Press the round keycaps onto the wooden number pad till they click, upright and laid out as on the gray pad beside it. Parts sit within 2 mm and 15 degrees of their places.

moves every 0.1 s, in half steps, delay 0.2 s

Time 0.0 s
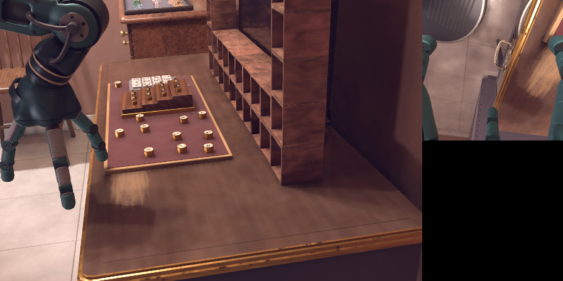C524 R439586418500600500599500489148t500416653i573542653m427542653e396502415

hold
R514496498501504496500t500506500i495497500m505497500
R535490498499512492500t500512500i490494500m510494500
R560476492498528488500t500511500i490494500m510494500
R582458483501544484500t500509500i491495500m509495500
R584450472502554486500t500506500i491495500m509495500
R571452461502558490500t500505500i491495500m509495500
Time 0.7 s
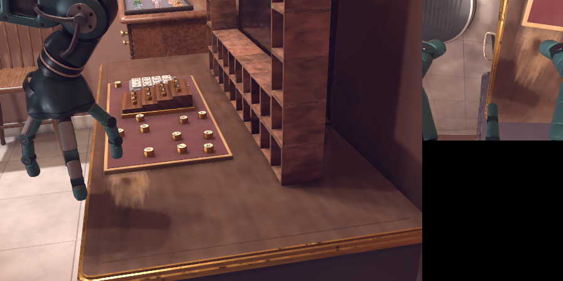C524 R448582417507600499596493474127t500428653i562536653m438536653e399501415

R552456454503560494500t500505500i491495500m509495500
R535462447506562499500t500507500i491495500m509495500
R521470445508560501500t500508500i490494500m510494500
R507478446507556505500t500508500i490494500m510494500
R497484457507544505500t500508500i490494500m510494500
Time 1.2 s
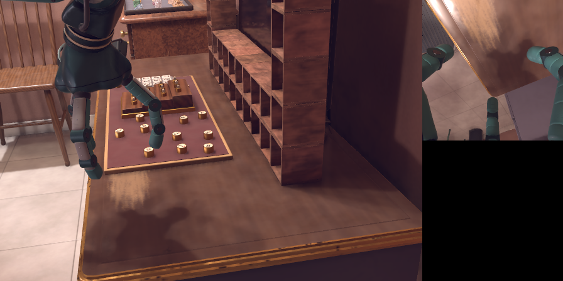C524 R464570404511599497564491423096t500439653i547527653m453527653e406499407

R495492471505528505500t500508500i490494500m510494500
R494498485502514502500t500508500i489494500m511494500
R499498496500506500500t500510500i489494500m511494500
Rt500512500i489493500m511493500
R500500500t500512500i489493500m511493500
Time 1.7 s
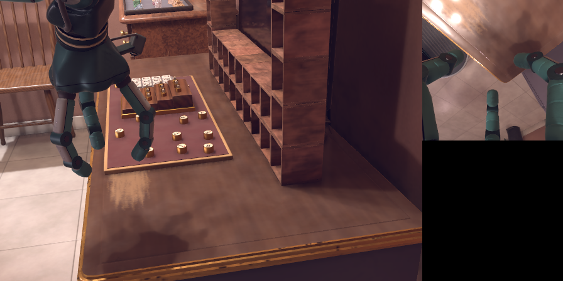C524 R463568397507600499543496410063t500453653i531518653m469518653e406498404

Rt500513499i494497499m506497499
Rt500513499i495497499m505497499
Rt500512500
Rt500503498i492495497m508495497
Rt500499500i500500501m500500501
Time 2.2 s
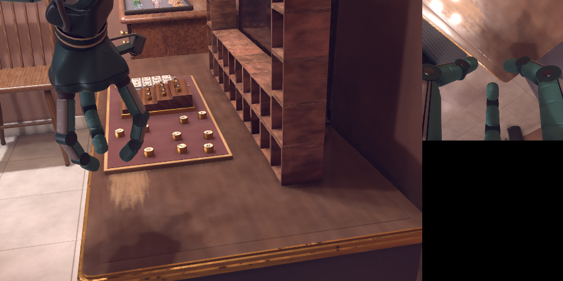C524 R463568397507600499543496410033t500473652i521512652m479512652e406498404

Rt500502500i499500500m501500500
Rt500512497i490494495m510494495 B500500505
Rt500521492i478487487m522487487 B500500513
Rt500500501i504502502m496502502 B500500522
R500500502t500492504 B500500531
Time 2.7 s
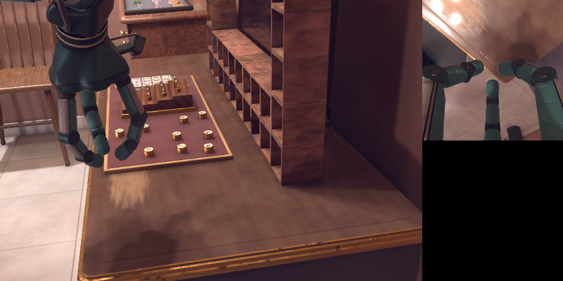C524 R464568397507600499544496410015t500481650i512507649m488507649e406498404

B500500539
B500500546
B500500553
B500500559
R500500502 B500500565
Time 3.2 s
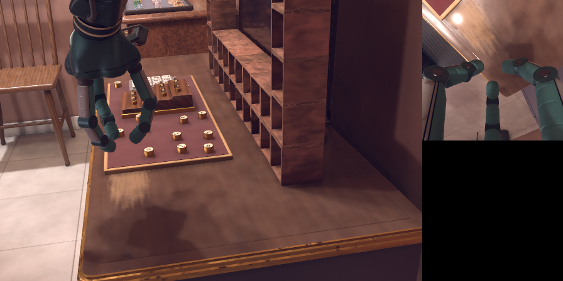C524 R465568415507600500558496418028t500477652i519511653m481511653e407498412

B500500570
B500500575
B500500578
B500500581
B500500583
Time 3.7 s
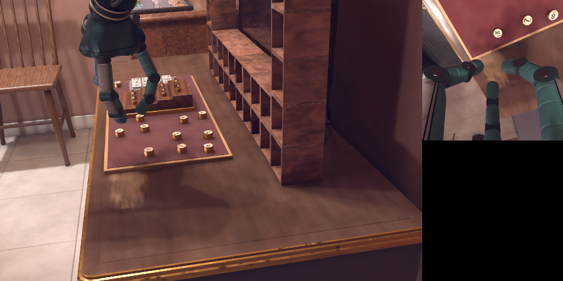C524 R462568444507600502577496437029t500477652i520511653m480511653e407498426

B500500584
B500500583
B500500583
B500500581
B500500578
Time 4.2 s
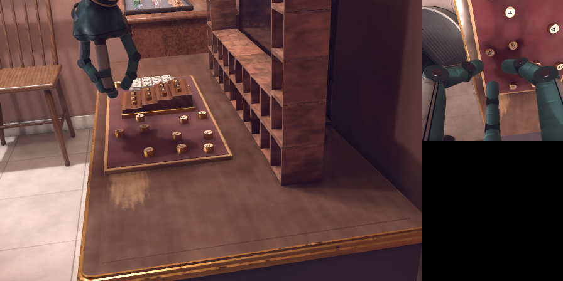C524 R449568475506600504593496463029t500477652i520511653m480511653e402498441

B500500575
B500500570
B500500564
B500500559
B500500553
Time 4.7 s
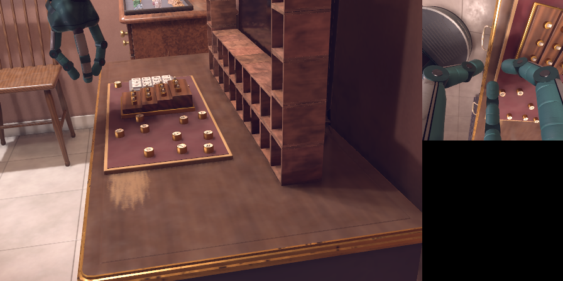C524 R430568497505600505599496489029t500477652i520511653m480511653e394498452

B500500545
B500500537
R502500500 B500500529
B500500521
R502500498 B500500512
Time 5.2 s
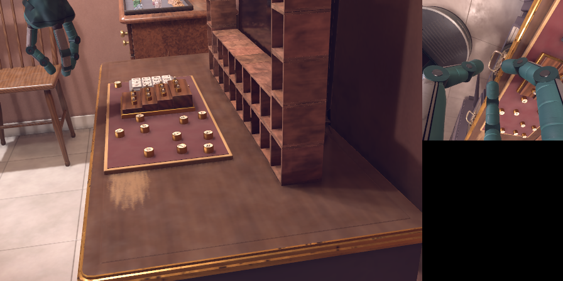C524 R416568508504600506600496506029t500477652i520511653m480511653e388498458

B502500504
B511500500
B525500499
R503502505 B540500500
B550500500
